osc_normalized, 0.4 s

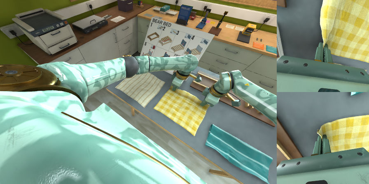R 538 -101 25, 0 0 -100, -100 2 0, 2. L 538 81 25, 0 0 -100, -100 0 0, 3. Base. Head 37 56. Camera 98 43 544, 44 34 -83, 60 -80 0

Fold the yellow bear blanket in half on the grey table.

[-0.131, 0.001, 0.196, -0.001, -0.007, 0.005, 0.94, -0.120, 0.010, 0.192, 0.000, 0.017, 0.000, 0.94, 0.000, 0.000, 0.000, 0.000, 0.000]
